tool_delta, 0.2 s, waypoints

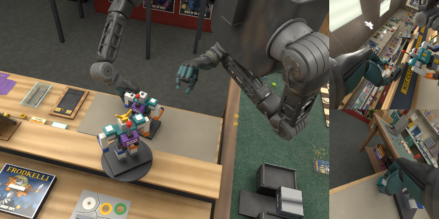R -97 963 885, 8 98 -17, 93 -1 37, 12, tips 15 27 124, 15 66 125, 7 44 66, -10 41 58. L 106 721 737, -32 63 -70, 74 63 23, 19, tips 15 -23 124, 15 -70 125, 6 -44 74, -10 -40 66. Base. Camera 979, 4 75 66, 100 -6 0

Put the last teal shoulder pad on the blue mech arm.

R495499480500500500488t502515496i502485496m500500498r500500499 L500500500500500500499t500500500i500500500m500500500r500500500 B500500500
